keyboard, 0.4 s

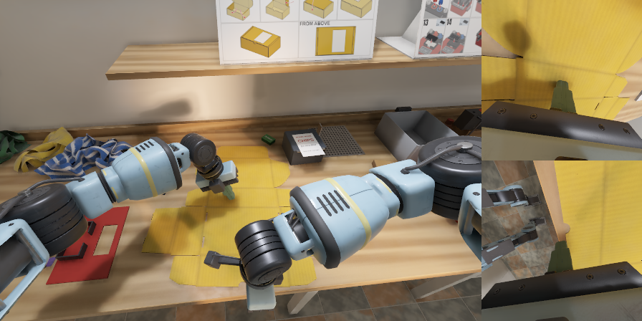R 32 538 133, 0 100 1, -6 -1 100, 0. L -32 555 396, 36 93 0, 93 -36 4, 0. Base. Head 0 46. Camera 570, 0 71 70, 100 0 0

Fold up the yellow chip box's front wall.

L> a3 r1 w6
